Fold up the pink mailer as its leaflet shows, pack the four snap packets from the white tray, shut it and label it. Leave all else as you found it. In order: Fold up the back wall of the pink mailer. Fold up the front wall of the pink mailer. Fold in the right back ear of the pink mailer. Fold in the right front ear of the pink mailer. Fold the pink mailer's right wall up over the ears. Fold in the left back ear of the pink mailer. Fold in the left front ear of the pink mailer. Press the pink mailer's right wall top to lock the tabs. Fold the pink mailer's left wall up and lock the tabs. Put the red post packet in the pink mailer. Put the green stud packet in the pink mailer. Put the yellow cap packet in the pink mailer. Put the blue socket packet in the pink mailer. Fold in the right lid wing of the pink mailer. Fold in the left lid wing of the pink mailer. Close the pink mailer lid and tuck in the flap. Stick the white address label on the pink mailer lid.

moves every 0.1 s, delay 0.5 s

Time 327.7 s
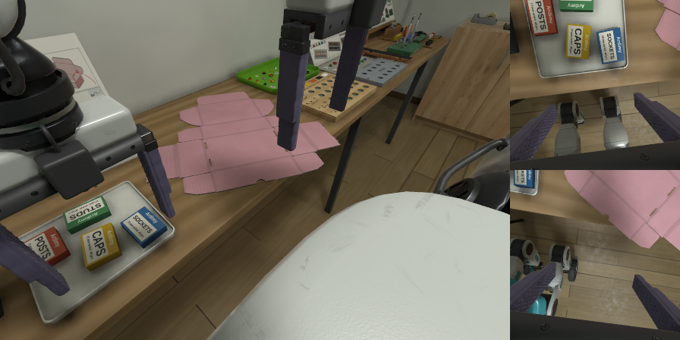C542 R521547327500600500567500574128e593501318 L456569292500600500567500574128e410520236 E452542

hold
R500498500 L500498500
R500494500e500494500 L500494500e500494500
R500488500e500487500 L500487500e500487500
R500482500e500482500 L500482500e500482500
R500477500e499479499 L500477500e501479500
R500477500e499479499 L500477500e501479500
R500480500e500480500 L500480500e500480500
R500479500e500479500 L500480500e500480500
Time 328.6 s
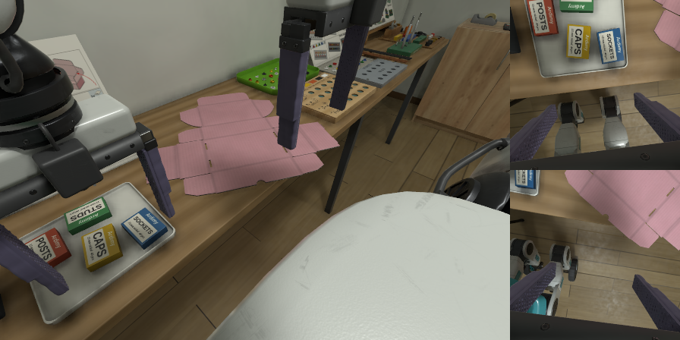C542 R521546327500600500567500574128e593501318 L456569292500600500567500574128e410519236 E452542

R500479500e500479500 L500479500e500479500
R500480500e500479500 L500479500e500479500
R500480500e500480500 L500480500e500479500
R500480500e500480500 L500480500e500480500
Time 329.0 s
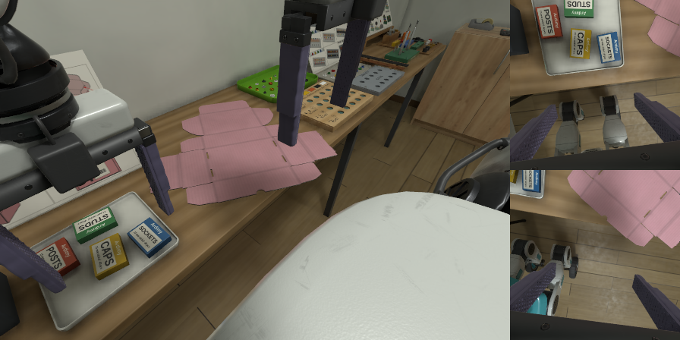C542 R522545327500600500567500574128e593500318 L456568292500600500567500574128e410519236 E452542

R500480500e500480500 L500480500e500480500
R500480500e500480500 L500480500e500481500
R500481500e500481501 L500482500e500481500
R500480500e500480500 L500480500e500480500
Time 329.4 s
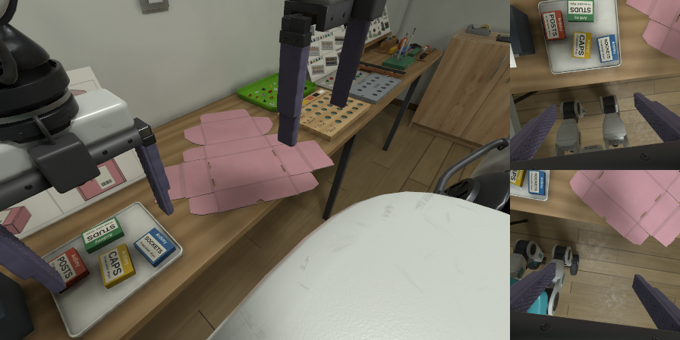C542 R522545327500600500567500574128e593500318 L456568292500600500567500574128e410519236 E452542

R500480500e500480500 L500480500e500480500
R500480500e500480500 L500480500e500480500
R500483500e500482501 L500483500e499482500
R500489500e501486502 L500488500e499485500
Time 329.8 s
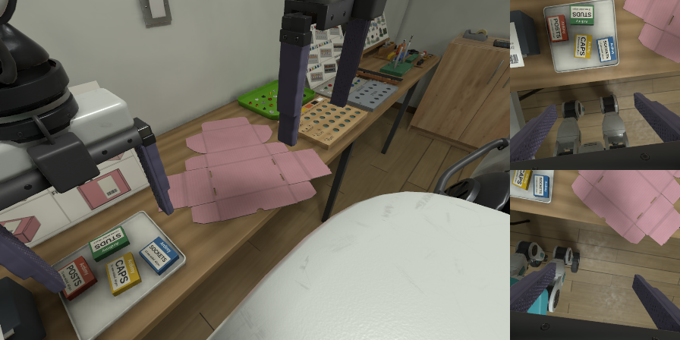C542 R522545327500600500567500574128e593500318 L456568292500600500567500574128e410519236 E452542

R500495500
hold
hold
hold
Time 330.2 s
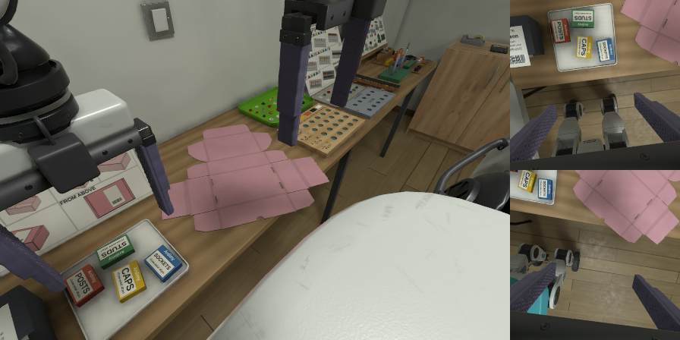C542 R522545327500600500567500574128e593500318 L456568292500600500567500574128e410519236 E452542

hold
hold
B500500503
B500500509
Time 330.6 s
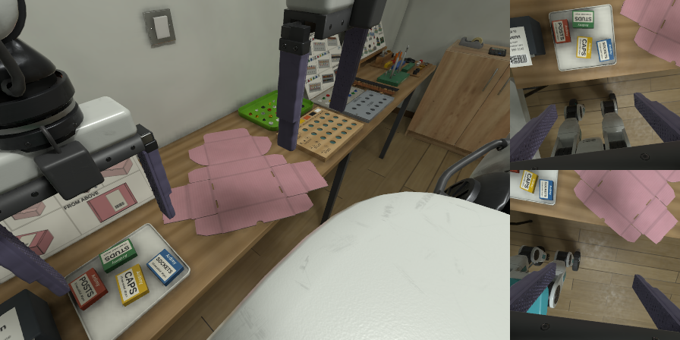C542 R522546327500600500567500574128e593501318 L456569292500600500567500574128e410520236 E452542

B500500517
B500500525
R499500500 B500500533
B500500540
R499500500 B500500546
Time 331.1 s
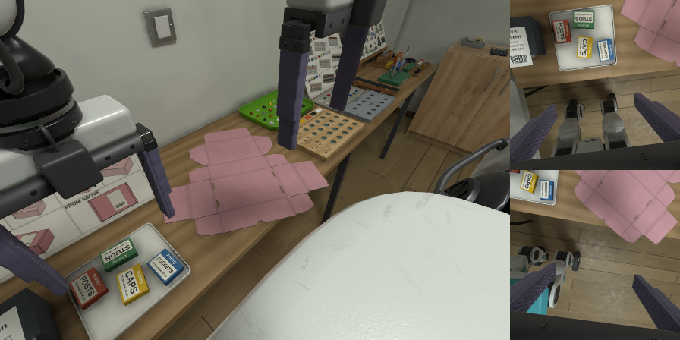C542 R522546327500600500567500574128e593501318 L456569292500600500567500574128e410520236 E452542

B500500552
B500500558
L499500499 B500500564
B500500568
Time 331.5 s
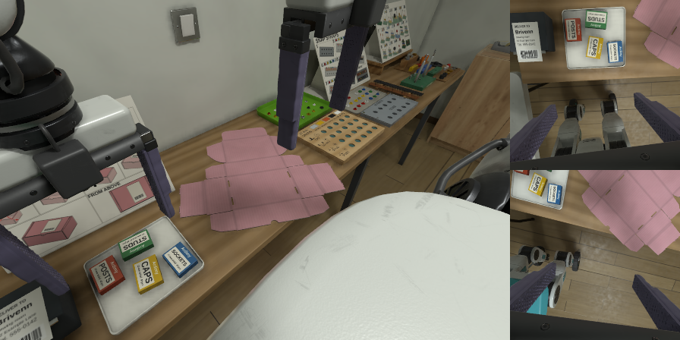C542 R521546327500600500567500574128e593501318 L456569292500600500567500574128e410520236 E452542

B500500572
R499500500 B500500576
B500500579
B500500581
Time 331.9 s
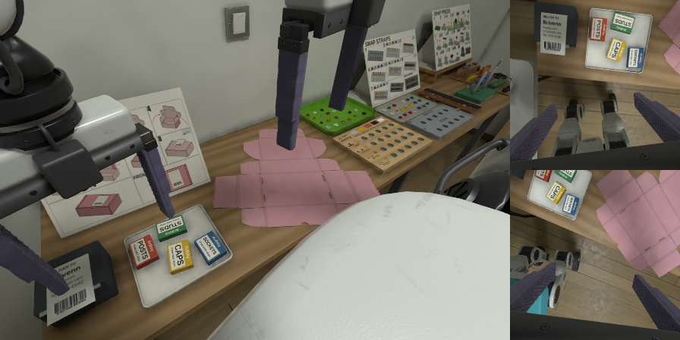C542 R521546327500600500567500574128e593501318 L456569292500600500567500574128e410520235 E452542

B500500582
B500500582
B500500582
B500500581
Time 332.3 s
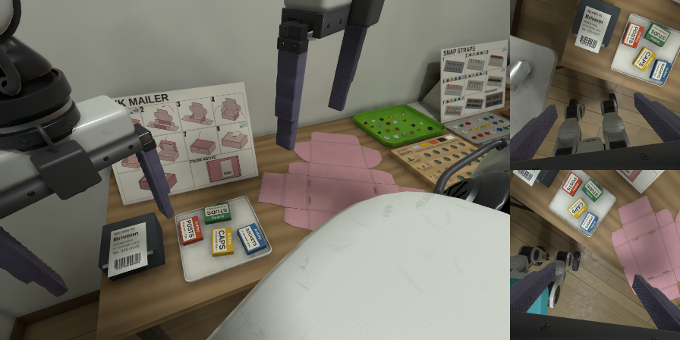C542 R521546327500600500567500574128e592500318 L456569292500600500567500574128e409520235 E452542

B500500579
B500500577
B500500574
B500500570
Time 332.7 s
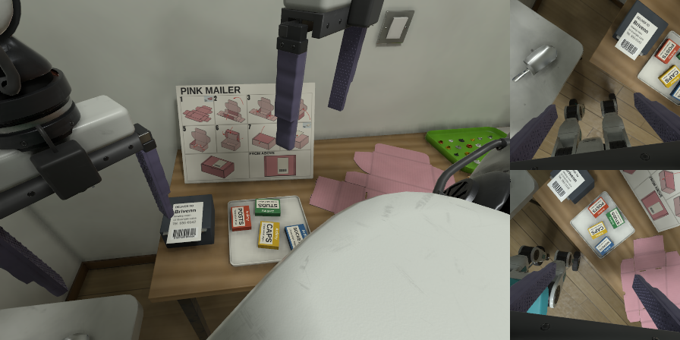C542 R521546327500600500567500574128e592500318 L456569292500600500567500574128e409520235 E452542

B500500565
B500500560
B500500554
R501500500 B500500548
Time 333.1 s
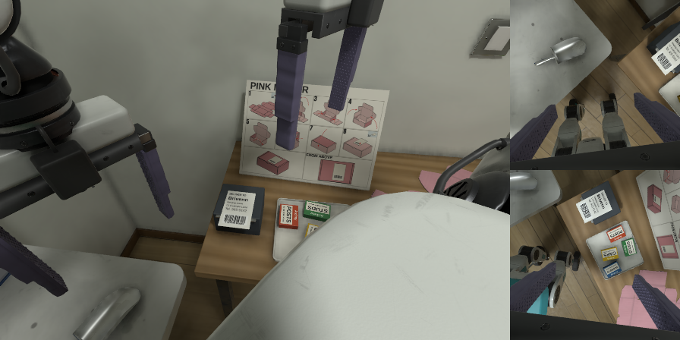C542 R521546327500600500567500574128e592500318 L456569292500600500567500574128e409520235 E452542

B500500542
B500500535
B500500528
L501500501 B500500520
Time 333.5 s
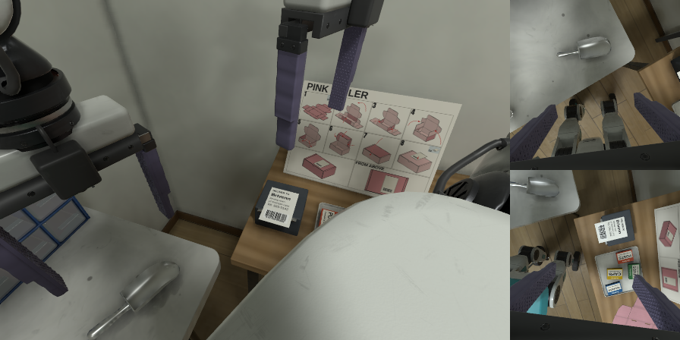C542 R521546327500600500567500574128e592500318 L456569292500600500567500574128e410520235 E452542

R501500500 B500500513
hold
B495500501
B487500499
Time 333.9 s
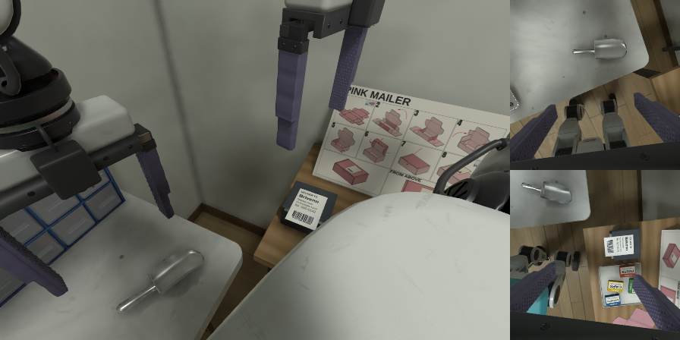C542 R521546327500600500567500574128e593501318 L456569292500600500567500574128e410520235 E452542

B478500500
B469500500
R501499499 B460500501
B453500501
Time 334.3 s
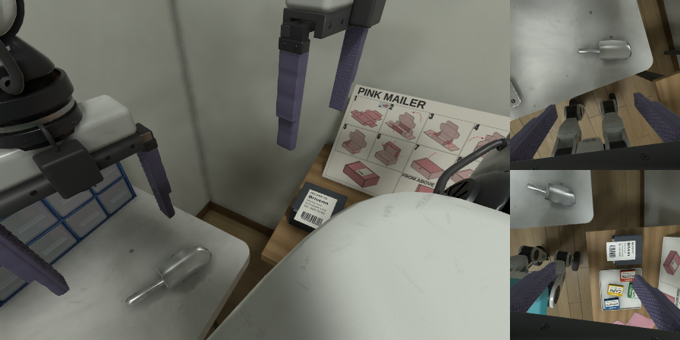C542 R521547327500600500567500574128e593501318 L456569292500600500567500574128e410520235 E452542

B447500501
B442500500
B438500500
B434500500
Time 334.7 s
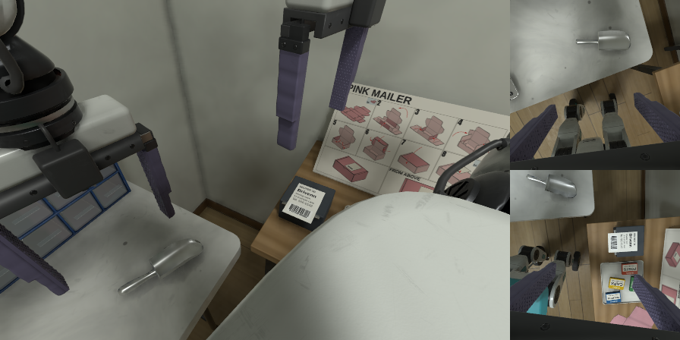C542 R522546327500600499567500574128e593501318 L456569292500600500567500574128e410520235 E452542

B432500501
B431500501
B432500500
B434500500
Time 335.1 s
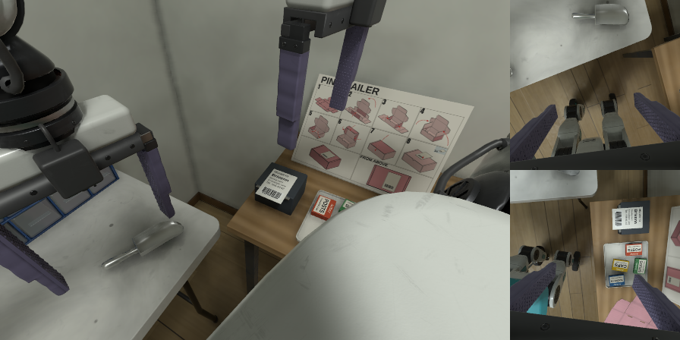C542 R521546327500600500567500574128e593501318 L456569292500600500567500574128e410520236 E452542

B437500501
B441500501
B446500500
B452500500
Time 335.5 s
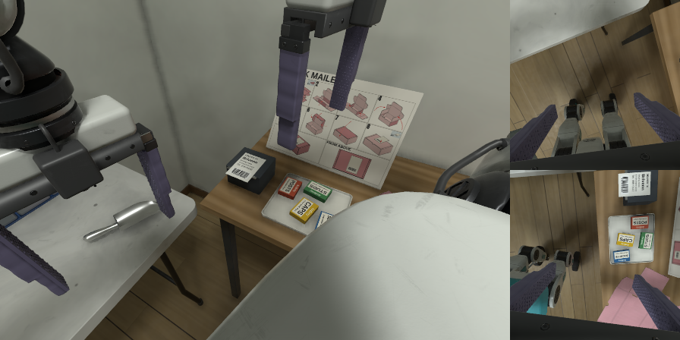C542 R521546327500600500567500574128e593501318 L456569292500600500567500574128e410520236 E452542

B459500500
B467500500
B476500500
B485500501
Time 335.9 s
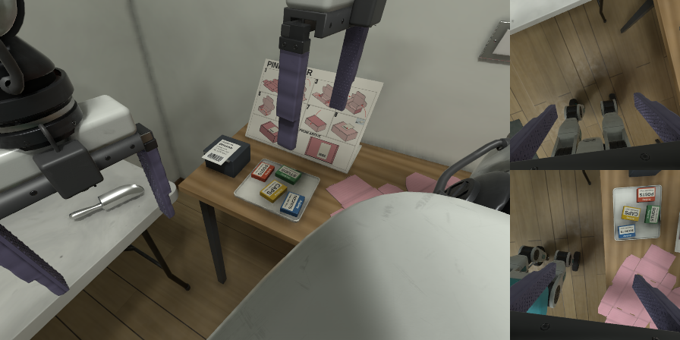C542 R521546327500600500567500574128e593501318 L456569292500600500567500574128e410520236 E452542

B494500500
B499500497
B500500490
B500500482
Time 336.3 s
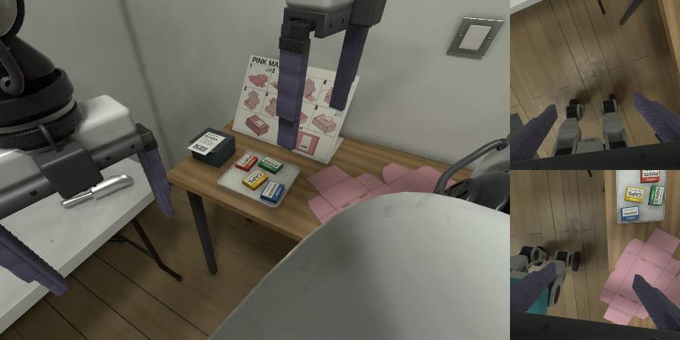C542 R521546327500600500567500574128e593501318 L456569292500600500567500574128e409520236 E452542

B500500474
R501500500 L501499500 B500500468
L501500501 B499500461
B499500454
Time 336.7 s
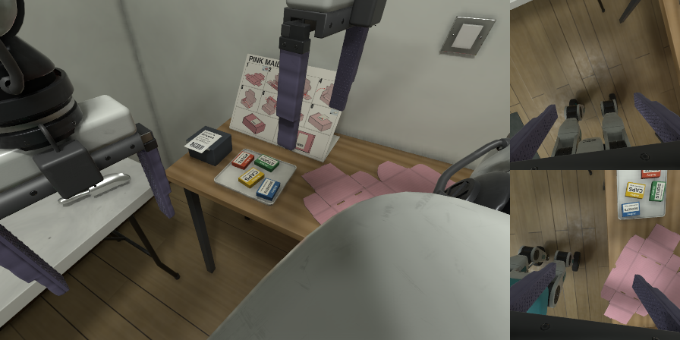C542 R522546327500600500567500574128e593501318 L456569292500600500567500574128e410520235 E452542

B500500447
R501500500 B500500442
B500500437
B500500432
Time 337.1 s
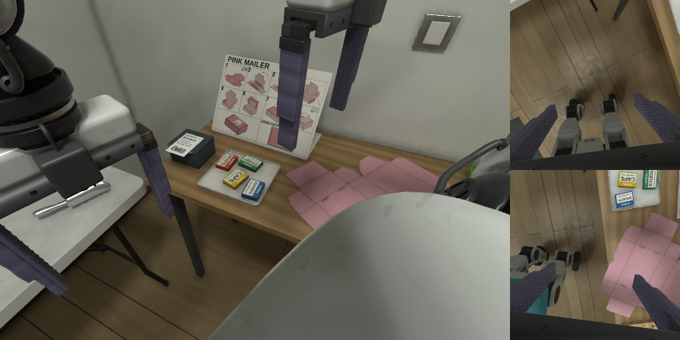C542 R522546327500600500567500574128e593501318 L457569292500600500567500574128e410519236 E452542

B500500428
B500500424
B500500422
B500500420
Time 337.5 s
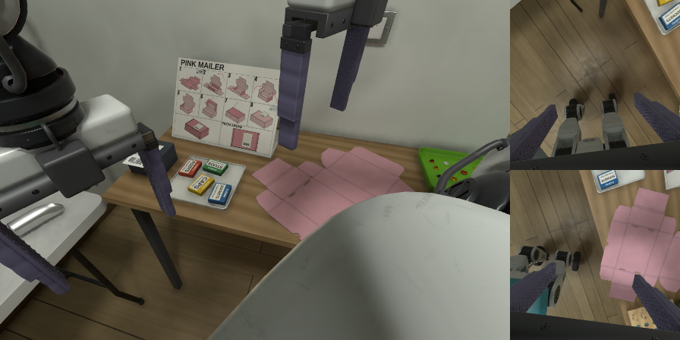C542 R522546327500600500567501574128e593502318 L457569292500600500567500574128e410520236 E452542

B500500418
B500500417
B500500418
B500500419
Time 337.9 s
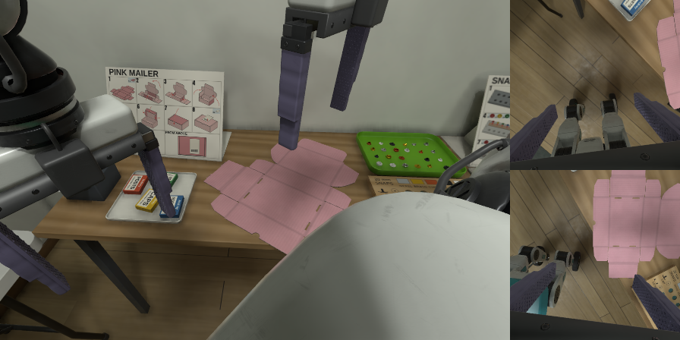C542 R522546327500600500567501574128e593502318 L457569292500600500567500574128e410520236 E452542

B500500420
B500500422
B500500426
B500500429
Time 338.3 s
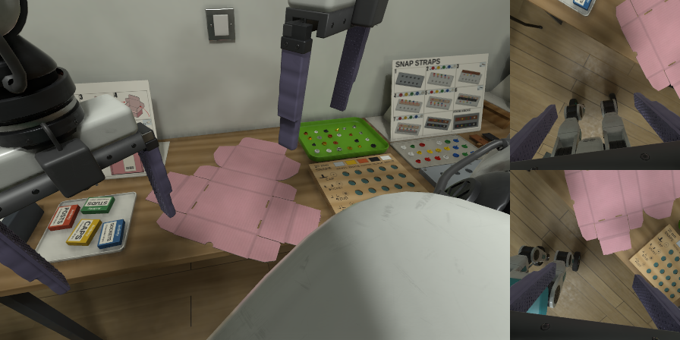C542 R522546327499600500567501574128e593502318 L457569292500600500567500574128e410519236 E452542

B500500433
B500500438
B500500443
B500500449
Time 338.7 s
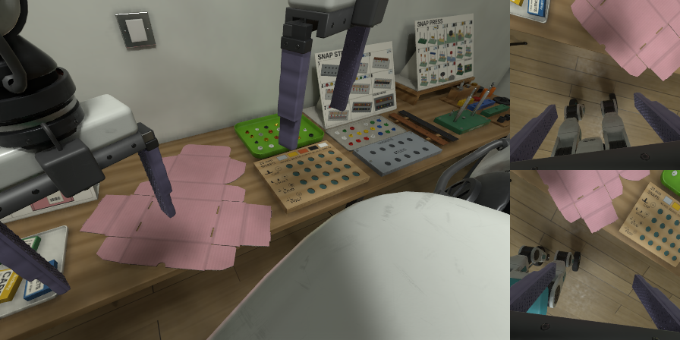C542 R522546327499600500567501574128e593502318 L456569292500600500567500574128e410520236 E452542

B500500455
B500500462
R499500500 B500500469
B500500477
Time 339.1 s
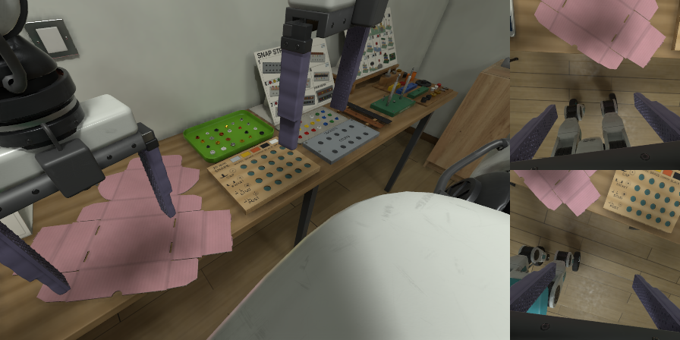C542 R522546327499600500567501574128e593502318 L457569292500600500567500574128e410520236 E452542

B500500484
R499500500 L499500499 B500500492
hold
hold
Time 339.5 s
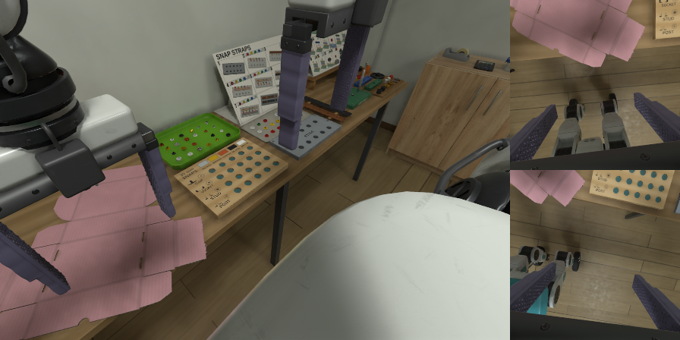C542 R522546327500600500567501574128e593501318 L456569292500600500567500574128e410520236 E452542

hold
hold
E502500
E518502
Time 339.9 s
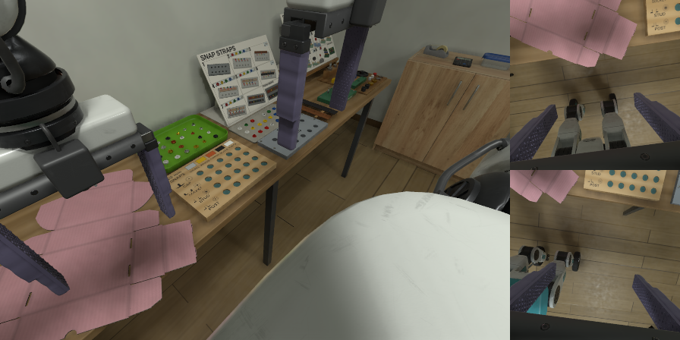C542 R521546327500600500567500574128e593501318 L456569292500600500567500574128e410520236 E452542

E546506
E581511
E609515
E625518
E625518
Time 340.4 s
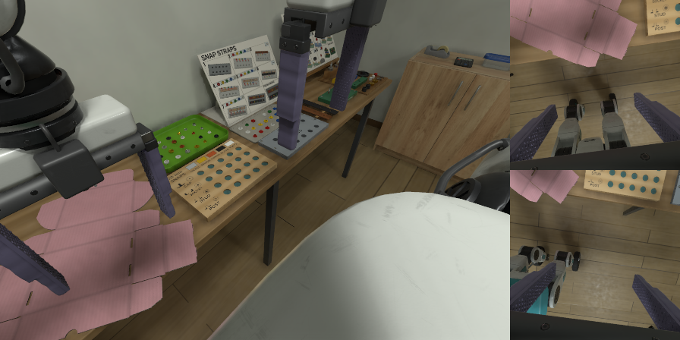C542 R523546327500600500568500573128e594501316 L457569293500600500569500573128e410520237 E453542

E609515
E578511
hold
hold
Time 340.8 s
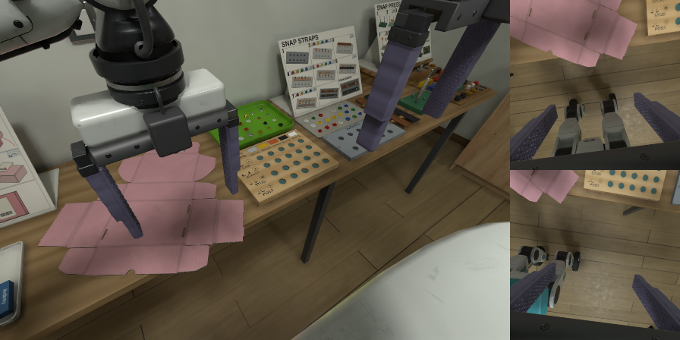C545 R560545309500600500592500539128e621500272 L486568305500600500592500539128e421518273 E476545

hold
hold
hold
hold
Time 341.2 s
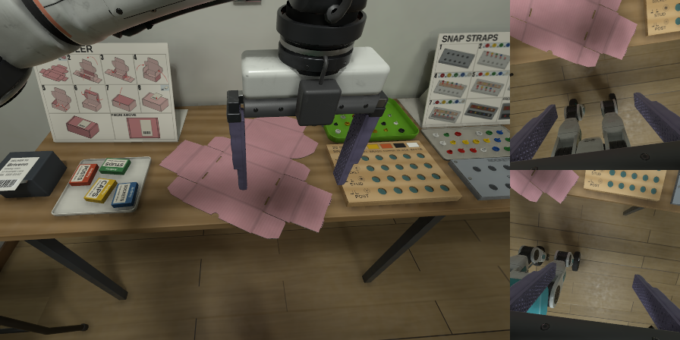C548 R586544281500600500600500501128e628499223 L516567305500600500600500501128e443517300 E499549

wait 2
L502501498499499499500
L505501496496497497500
L508502493493496494500
L511502489490494492500e492508502
L515501486487491490500e491509502
L519498485483488487500e490513503
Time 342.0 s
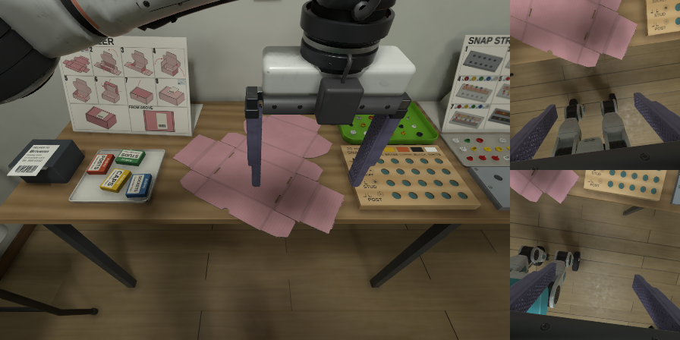C549 R587544279500600500600500499128e628499220 L518567304500600500600500499128e444517302 E500549

L523494484480486485500e488517503
L526489484477483484500e485518502
L528482487473481483500e483521501
L528473493469478482500e483525501
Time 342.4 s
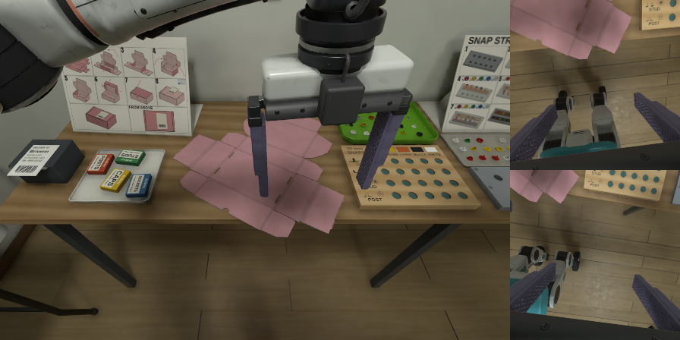C549 R587544279500600500600500499128e628499220 L522567300510599488599491508128e442521302 E500549

L527465502465475482500e482528500
L525458514461473482500e480528498
L519454529457471482500e476531495
L511452548453469482500e476533493
